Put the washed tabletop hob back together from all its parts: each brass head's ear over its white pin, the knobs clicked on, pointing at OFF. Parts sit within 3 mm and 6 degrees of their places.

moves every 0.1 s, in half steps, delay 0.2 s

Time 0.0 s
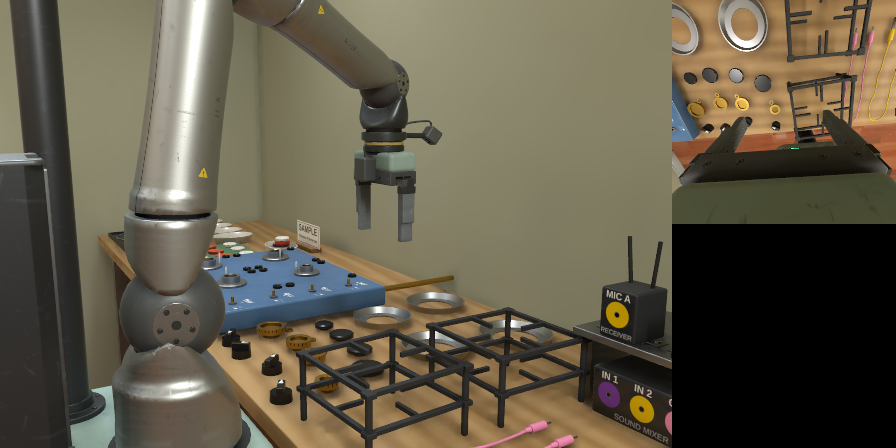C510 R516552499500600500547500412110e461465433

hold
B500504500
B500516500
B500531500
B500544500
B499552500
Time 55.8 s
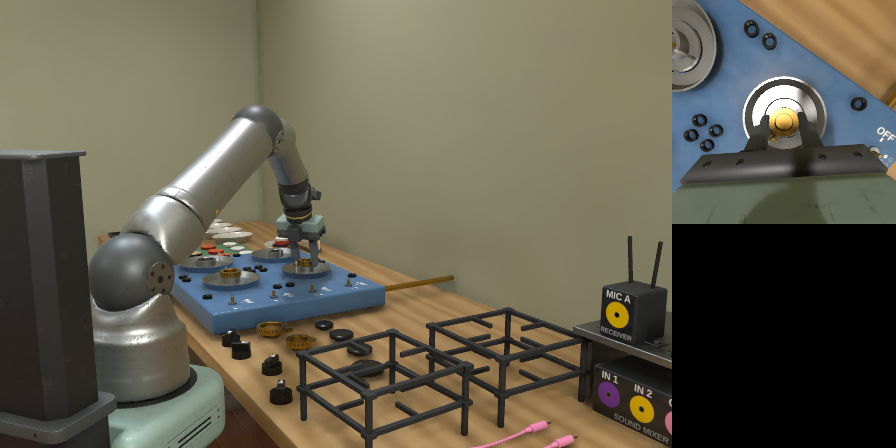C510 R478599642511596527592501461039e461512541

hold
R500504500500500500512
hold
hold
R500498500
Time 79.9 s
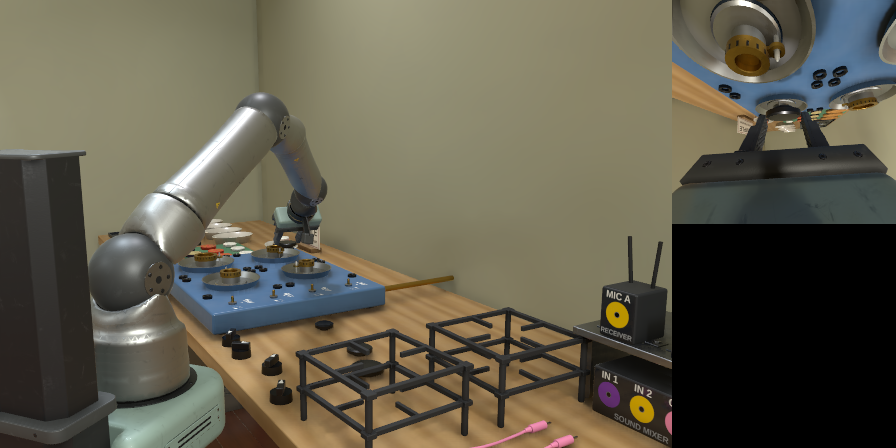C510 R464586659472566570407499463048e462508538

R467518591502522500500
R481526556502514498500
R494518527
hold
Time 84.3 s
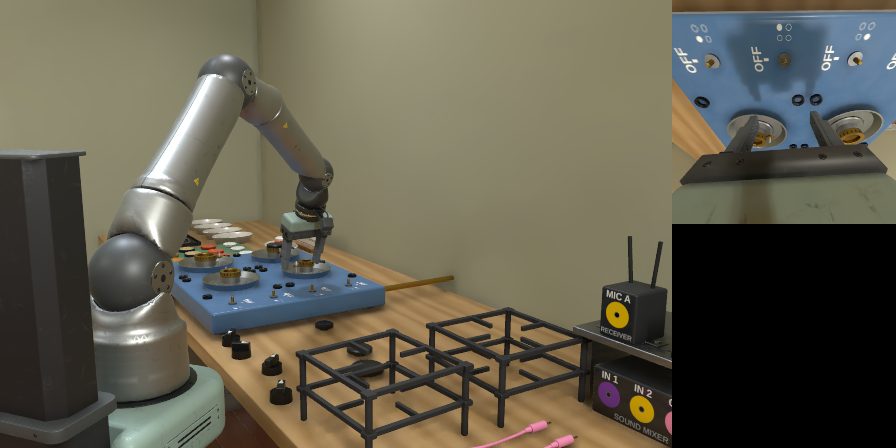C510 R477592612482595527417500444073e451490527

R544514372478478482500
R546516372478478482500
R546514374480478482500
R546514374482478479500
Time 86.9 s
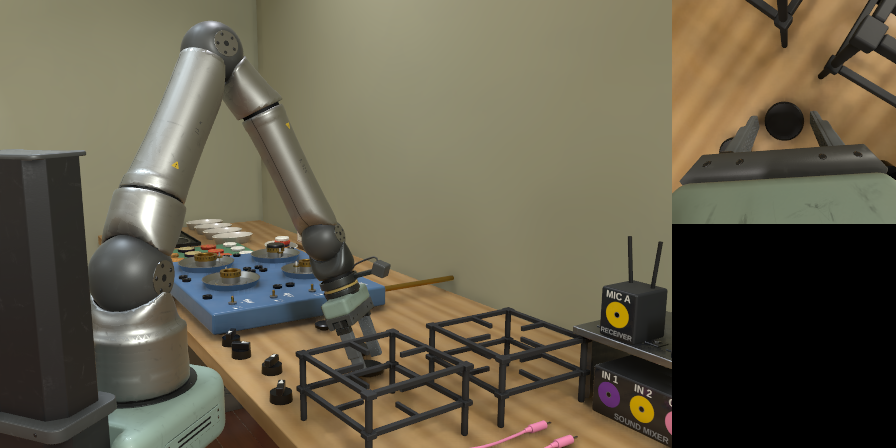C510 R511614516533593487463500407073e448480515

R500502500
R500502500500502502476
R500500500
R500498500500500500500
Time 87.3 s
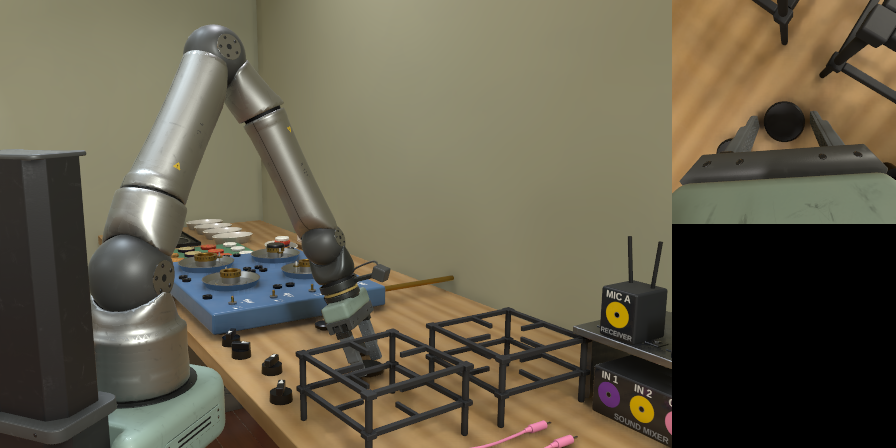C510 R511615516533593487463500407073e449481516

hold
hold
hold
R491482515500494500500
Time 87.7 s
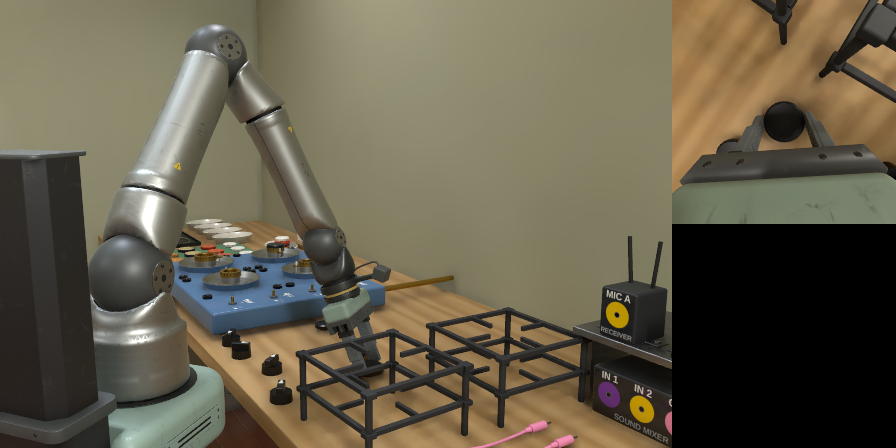C510 R511615516533593486462500408058e449481516

R479464534500488500500
R457456564500476500500e455472470
R441458591500466500500e450474472
R432464604500462500500e452482482
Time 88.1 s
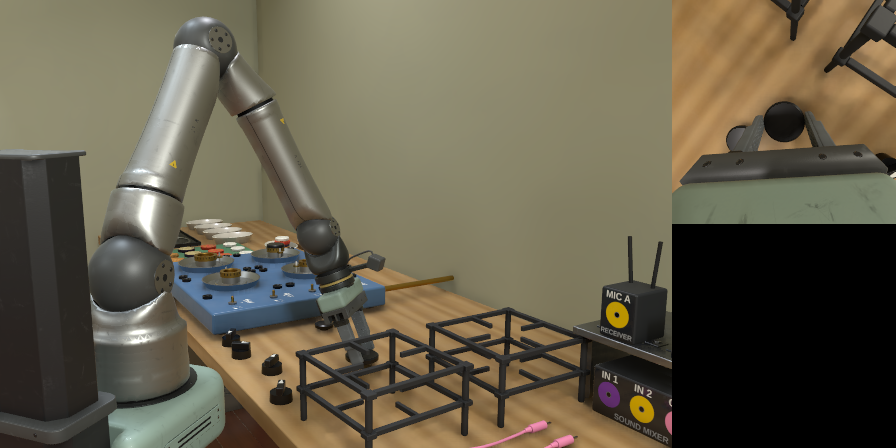C510 R508610521534594489469500405058e445478513

R429470606500460500500e461488487
R429472608500460500500
R429474608500460500500
R429474610500460500500
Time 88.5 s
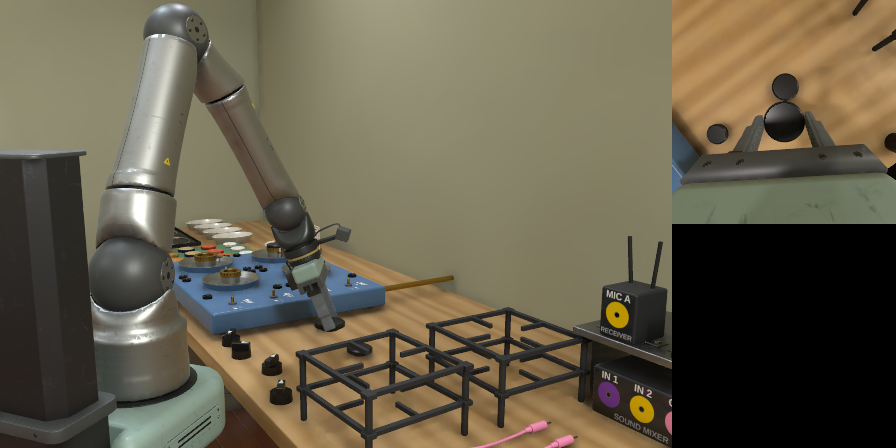C510 R492602544536593499498500400058e435474508

R429474608502458500500
R427472608502458500500
R427472608500460500500
R429474608500460500500
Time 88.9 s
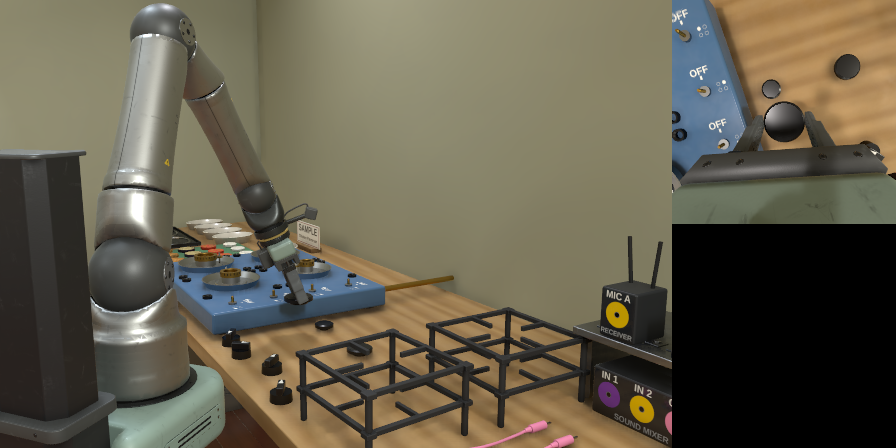C510 R476597569534593510530500404058e430474509

R429474606500460502500
R427474606500460502500
R427474606502460500500
R427474606502460500500
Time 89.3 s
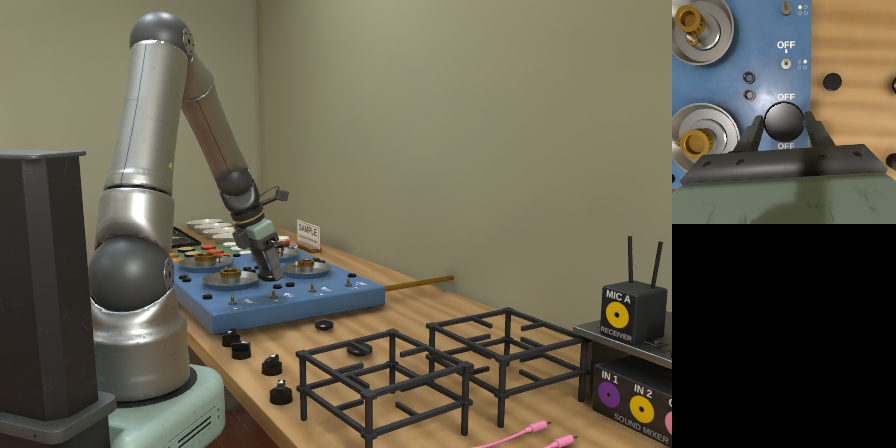C510 R460591593529594520558499418058e428476514

R427472606500460500500
R429472606500460500500
R427474606502460500500
R425474607502460500500
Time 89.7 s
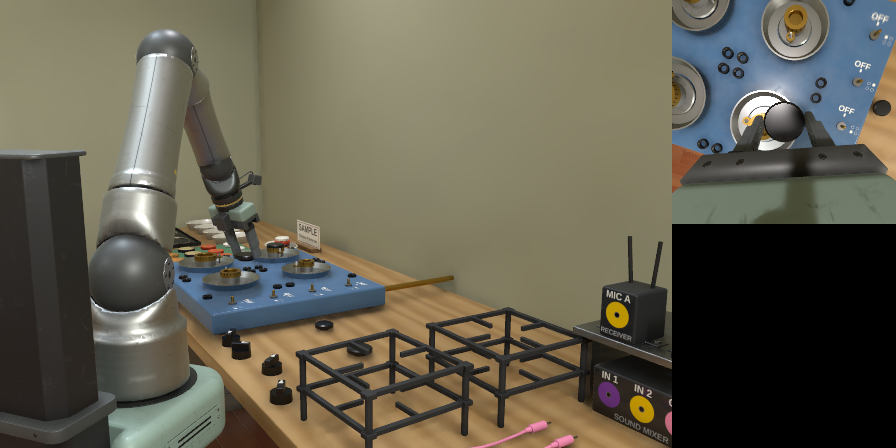C510 R443585617522594527580499440058e428481522

R425474607502460500500
R425480607502460500500
R427490606500460500500
R430518600500462500500
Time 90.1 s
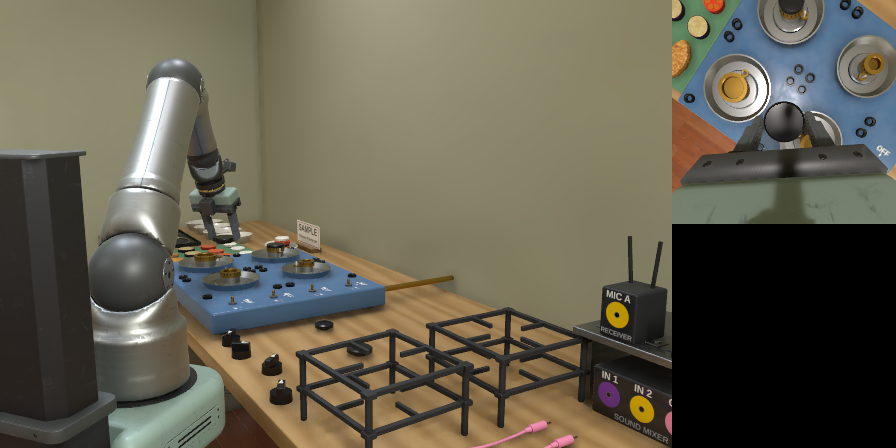C510 R426579641512594533595499467058e428492535

R439544587502466502500
R462556555504478502500
R484552525502492500500
R495528506502498500500
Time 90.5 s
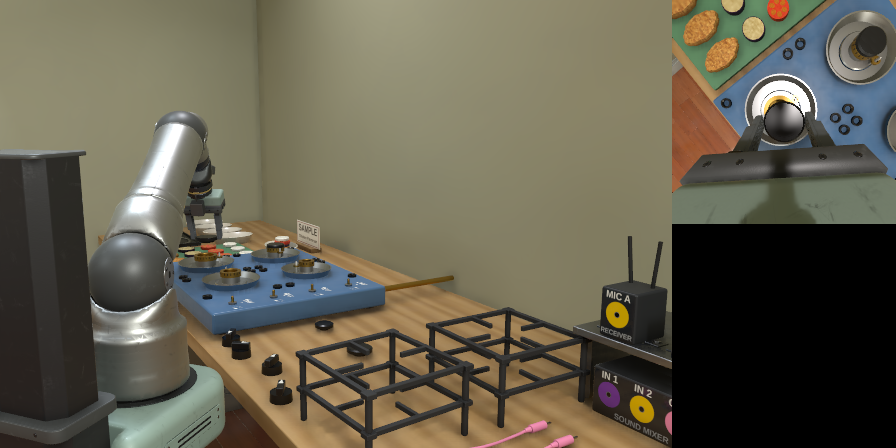C510 R412586661502594534600500494058e425514551

hold
hold
R502498500
hold
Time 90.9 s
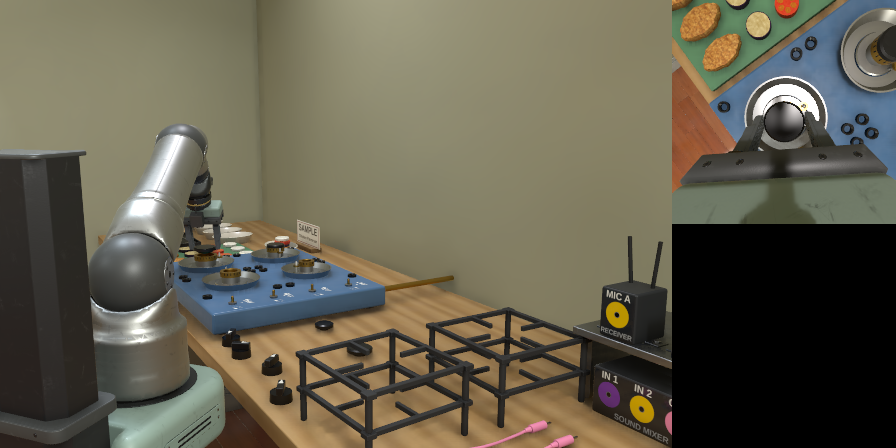C510 R411591663501593536600500496058e424520554

hold
hold
R498504500
R498510500
R500512500
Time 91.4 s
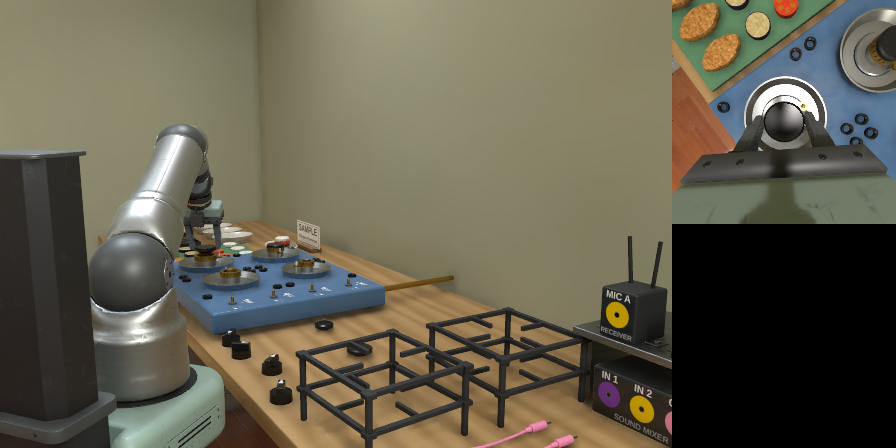C510 R411591663501593536600500496058e424520554

R500512500
R500510500
R500508500
hold
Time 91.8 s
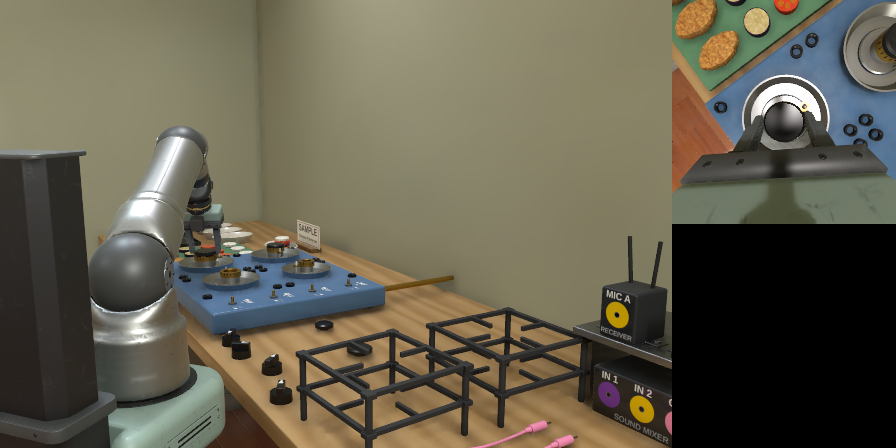C510 R411594663502593536600500496058e424521554

hold
hold
R500502500498500500513
hold
hold
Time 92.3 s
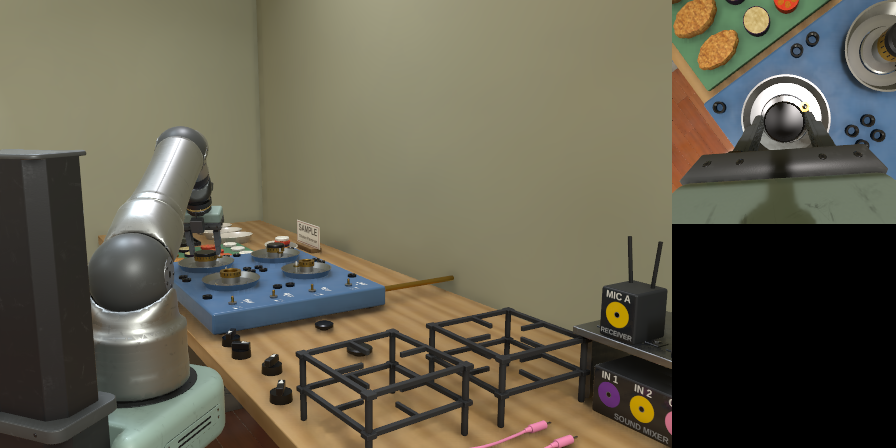C510 R411595663501593536600500496058e424522554

hold
hold
hold
R504478496
R513458487
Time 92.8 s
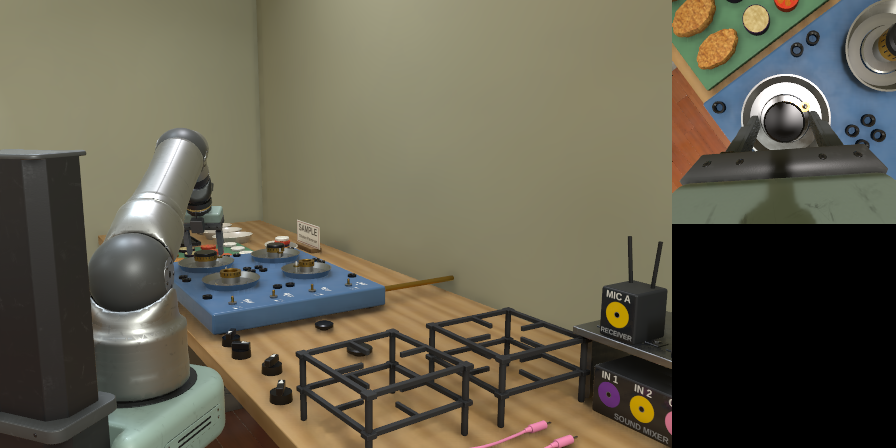C510 R411595663501594535600500496071e424522555

R541456456498502500500e535430465
R568472426496504500500e554406445
R585486409496506500500e557408437
R586502403494506500483
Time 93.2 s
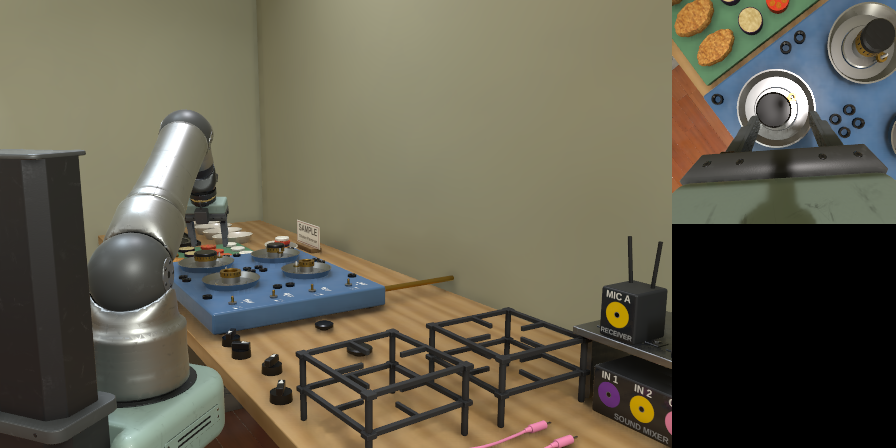C510 R417588656502594534600500495071e427514551

R588512402494506500500
R590516402494506500500
R588516402494504500500
R588516404494506500500
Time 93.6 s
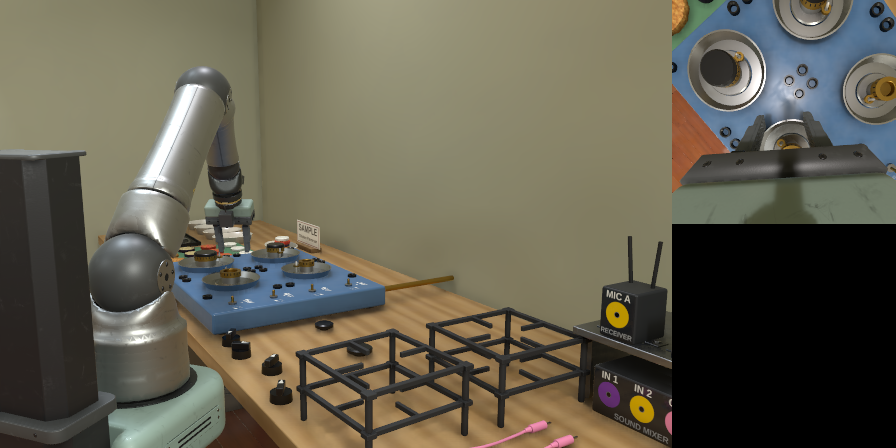C510 R437588635503595531600500490054e439495536

R588516404494506500500
R588516402494506500500
R588516402494506500500
R586516405494504500500
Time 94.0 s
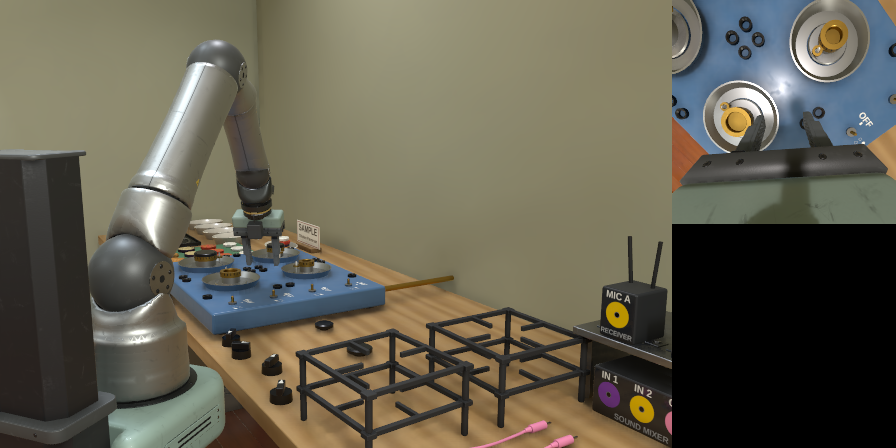C510 R456592613504596527599500486054e448486523

R587518407494504500500
R586524405494506500500
R585538409494506500500
R575550417494506500500
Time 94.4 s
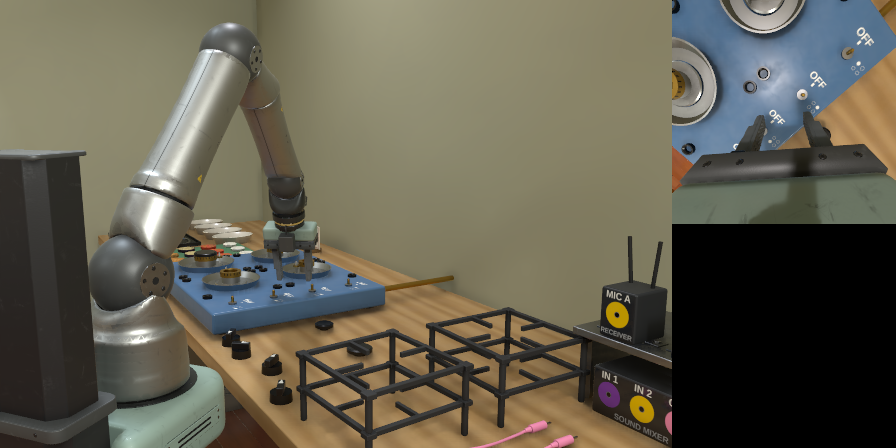C510 R476596591504597524598500483054e456481512

R551554444
R526550472
R509530491
hold
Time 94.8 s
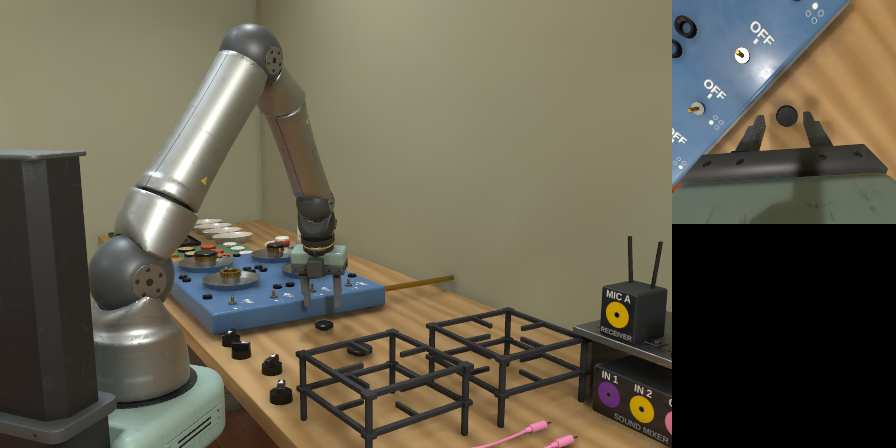C510 R490606576504598521598500479054e464482507

hold
R500500500
hold
hold
hold
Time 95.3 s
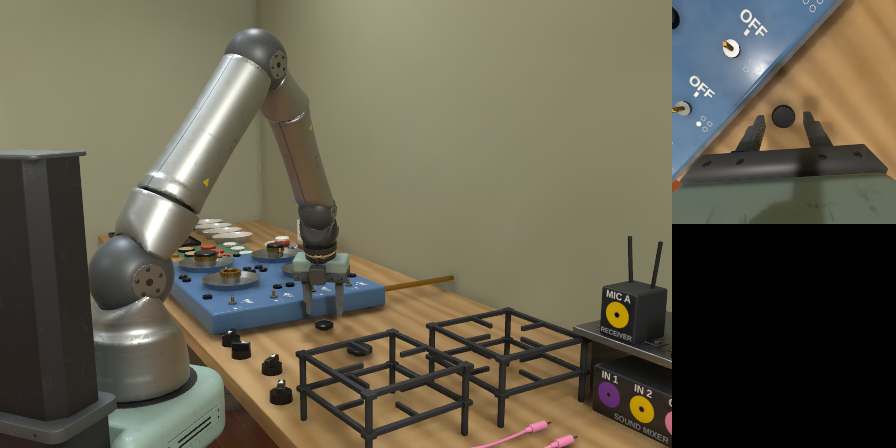C510 R491609575505598520598500479054e466483508

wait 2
R498510500
R498522502500502502500
R498526502
R500524500
R500516500
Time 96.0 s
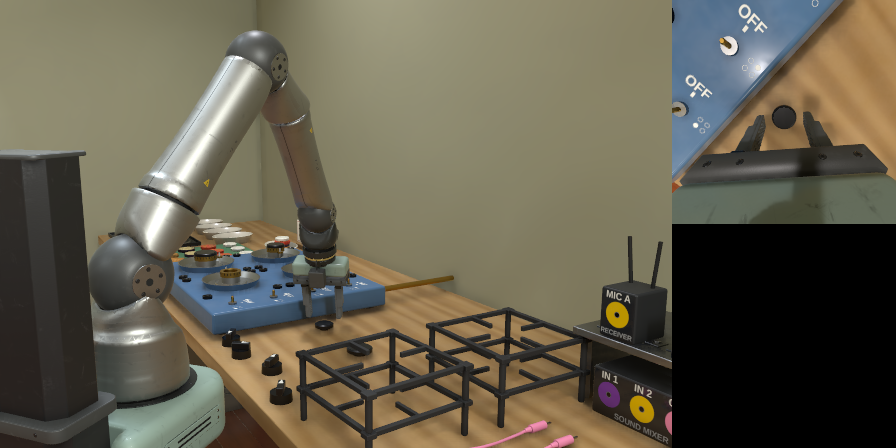C510 R490611576504598520598500479054e467485509

R500508500
R500504500
hold
hold
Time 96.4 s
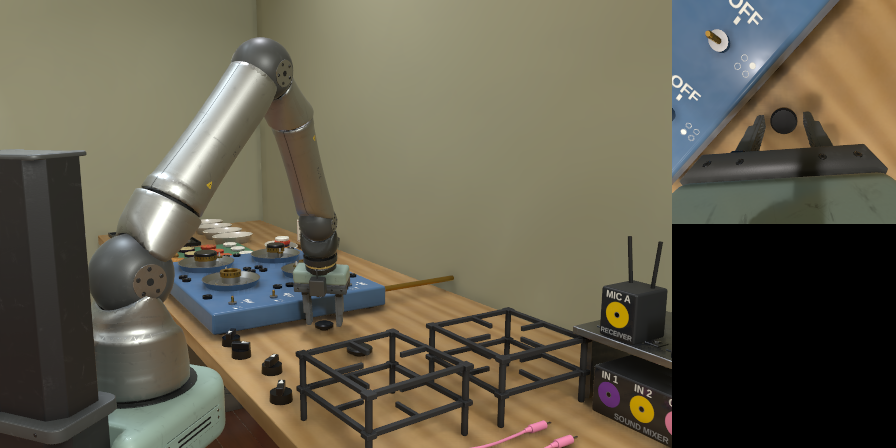C510 R490615576504598520598500478054e468486511

R500500500500500500475
hold
hold
hold
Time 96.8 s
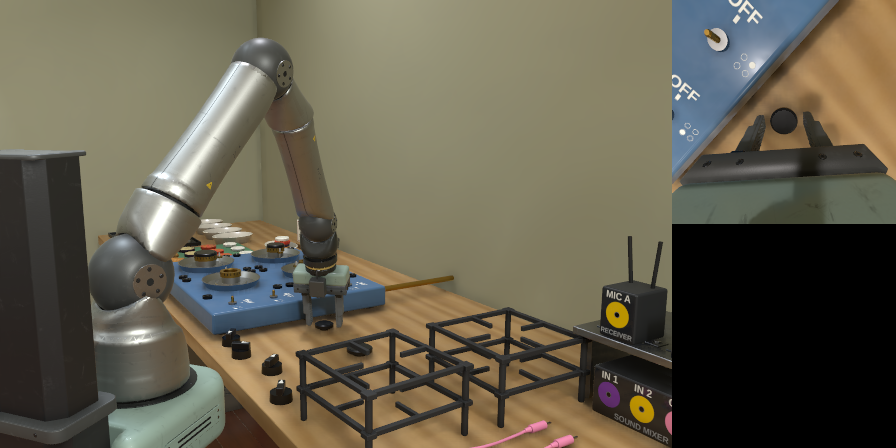C510 R490615576504598520598500478045e468487511

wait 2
R498476502
R497448508
R495422533
R491412559
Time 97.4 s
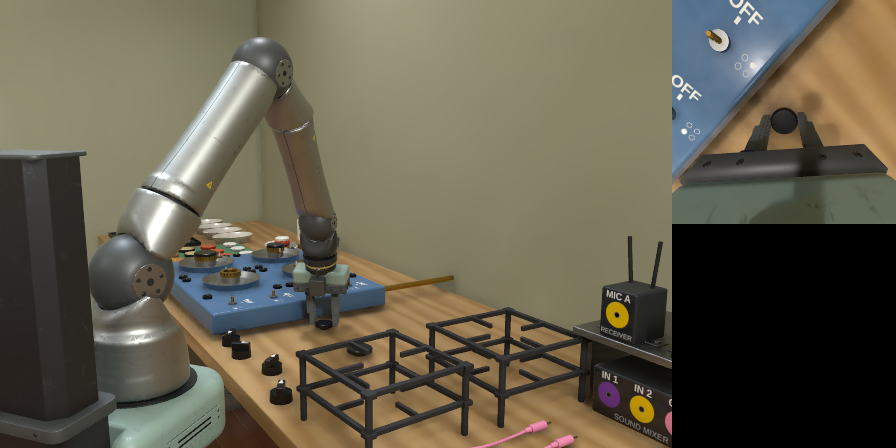C510 R490613576504598520598501478038e467486510

R485422586e483500513
R479440606e493518539
R480462616
R478474620
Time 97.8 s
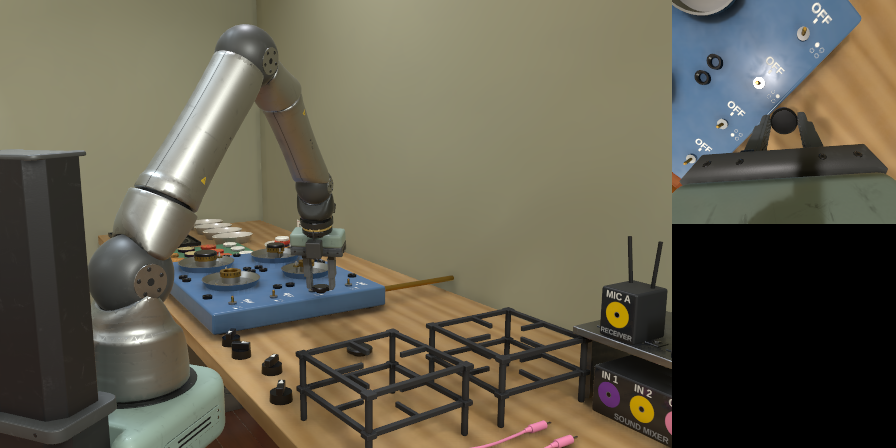C510 R488596588504598520598501478038e462482509

R478480622
R480486624
R478492624
R480500616
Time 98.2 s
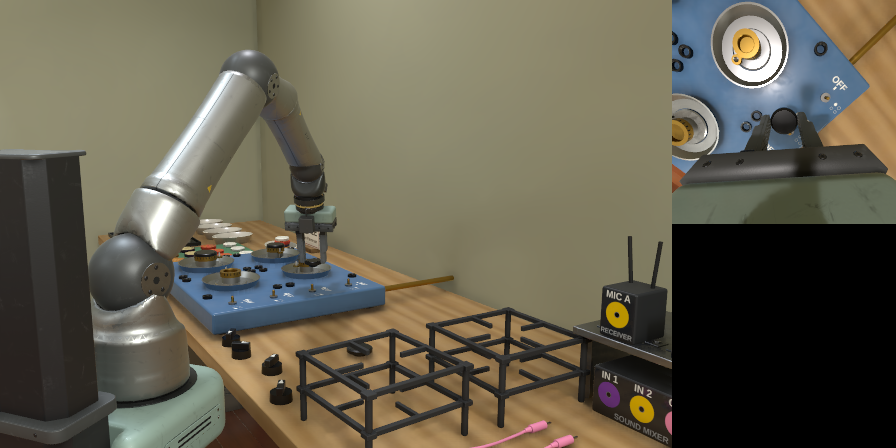C510 R483589615504598520598501478038e461492524

R485512586
R492522553
R498514524
R501504508
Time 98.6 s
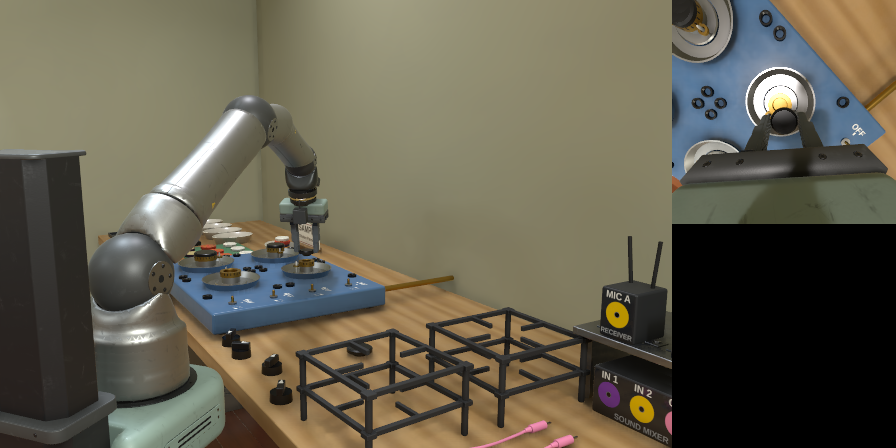C510 R478589639504598519598500478038e458510541

hold
hold
hold
hold
R500504500
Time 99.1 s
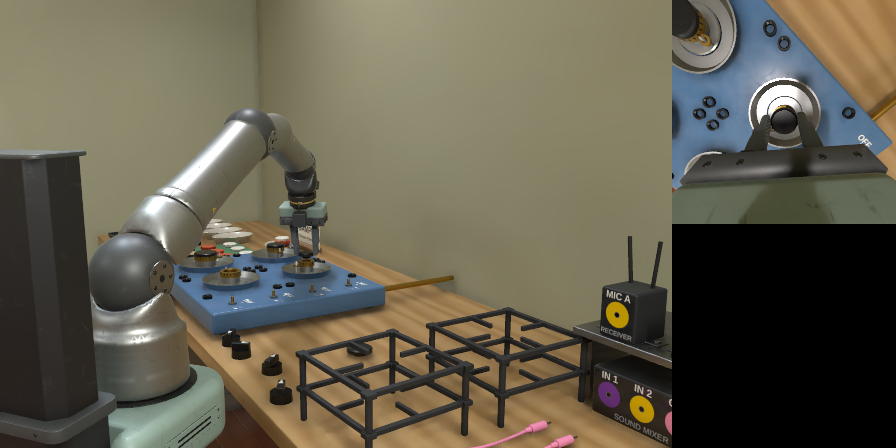C510 R478591642504598520598500478038e458513544

R500510500
R500512500
R500512500
R500512500502500500500
R500510500
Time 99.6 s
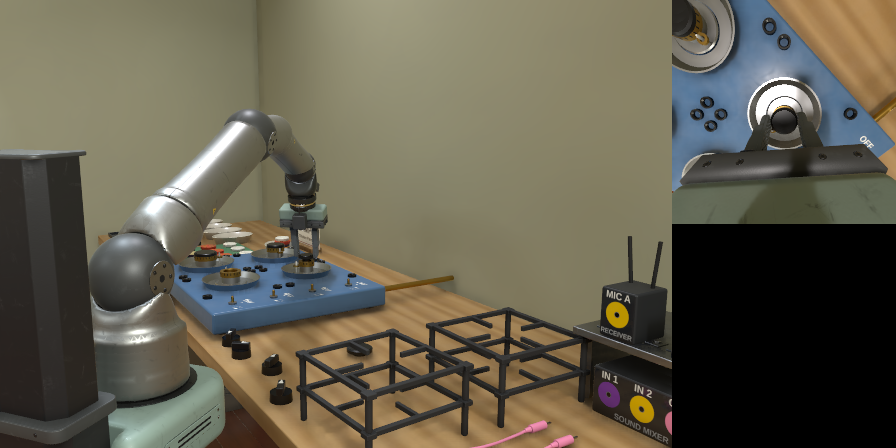C510 R478593642504598520598500478038e458514544

hold
hold
R500502500500500500513
hold
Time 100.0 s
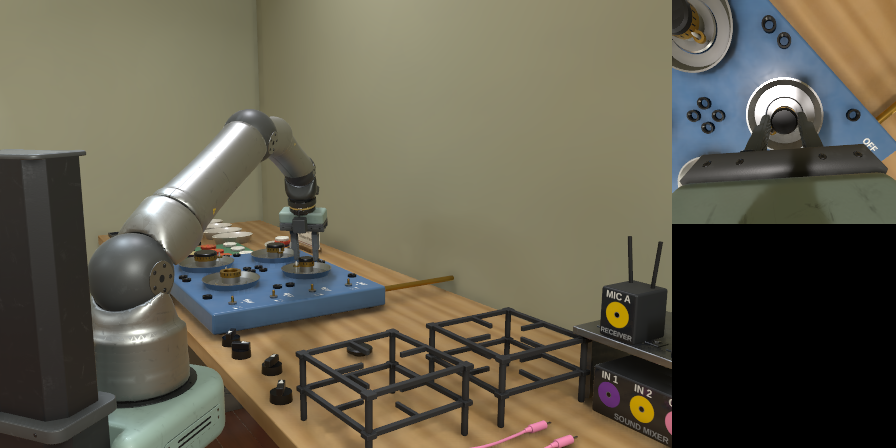C510 R478595642504598521598501478038e458514544

hold
hold
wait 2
R501484494
R506470481498500500500
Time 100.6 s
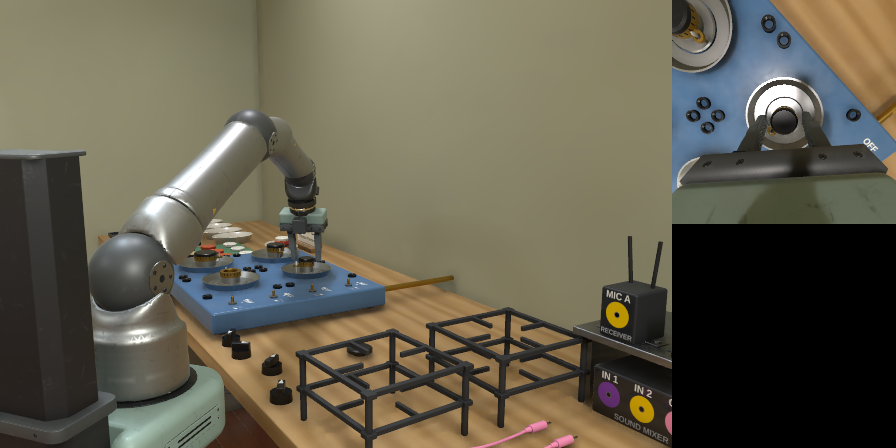C510 R478595642504598521598500478051e458514544

R517474442496500500500
R528490405494500500500
R534502383492500503500
R534512375492500503513
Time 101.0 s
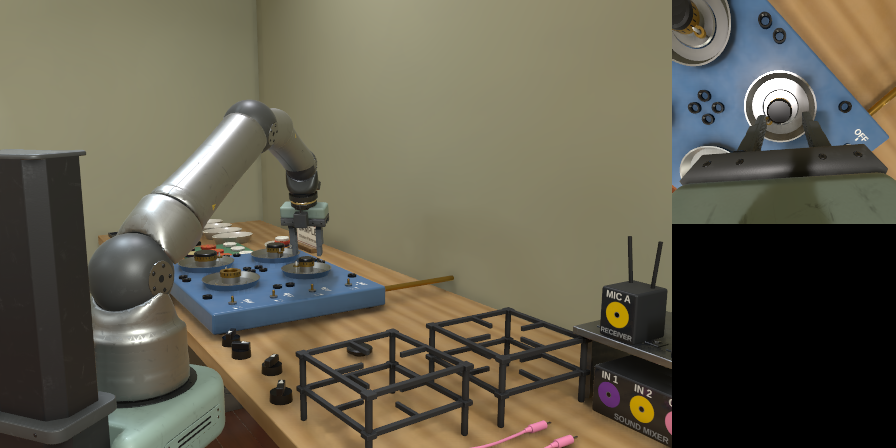C510 R480591636504598520598500478051e459508539

R536516373492500503500
R536518373492500501500
R536520375490500501500
R536518375490500503500e519466436
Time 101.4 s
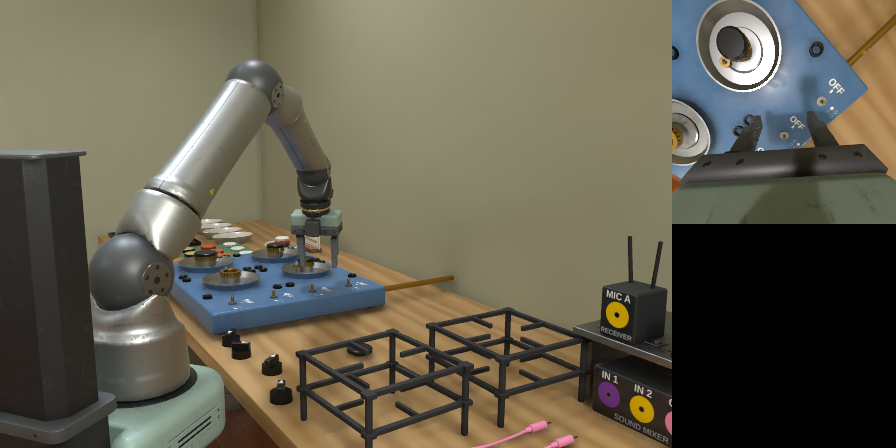C510 R488593609503599515598500478064e463492523

R538518374492500503500
R538520374492500503500
R534520375490500501500
R536522375490500501500
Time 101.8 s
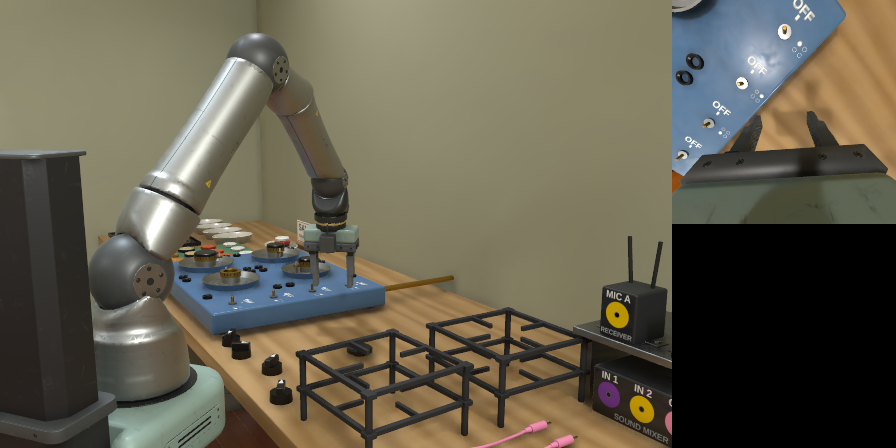C510 R496597580502600509598500479064e466484509

R536528377492498503500
R532534383492500503500
R525538416494500500500
R514538451
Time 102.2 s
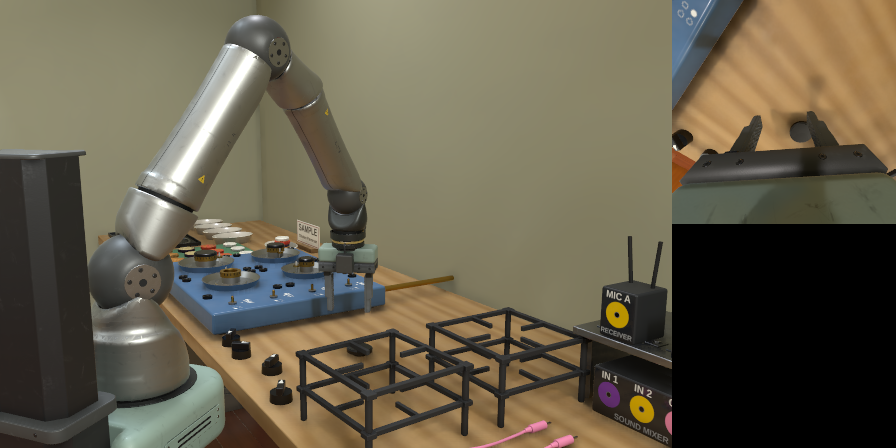C510 R504602552500600503598500479064e469480497

R506524477498500500500
hold
hold
hold
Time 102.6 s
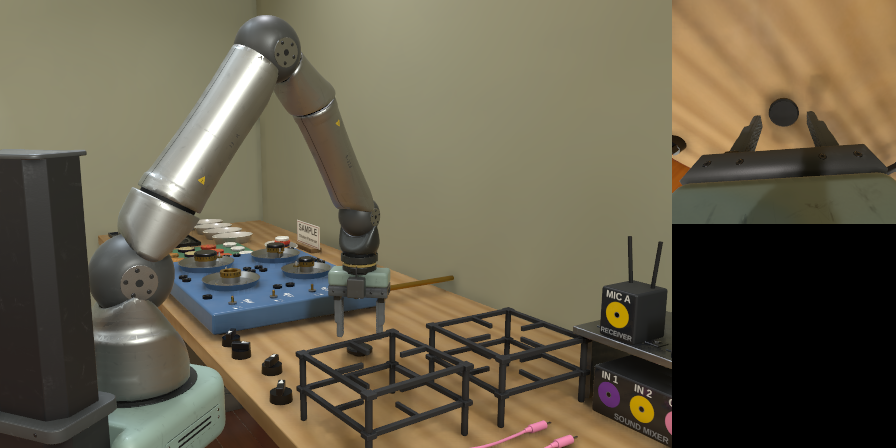C510 R508609539500600500598500479064e472481494

hold
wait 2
R500512500
R498522500
R498526502
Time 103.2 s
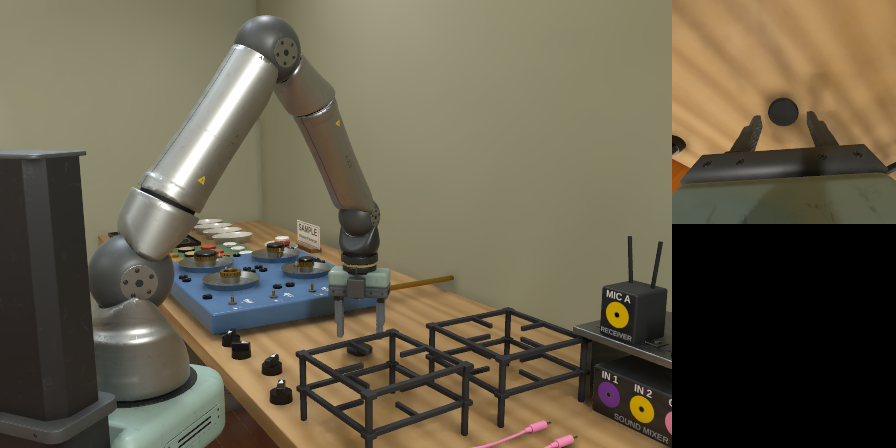C510 R508609539500600500598500479064e472481494

R500524500
R500518500
R500508500
R500502500
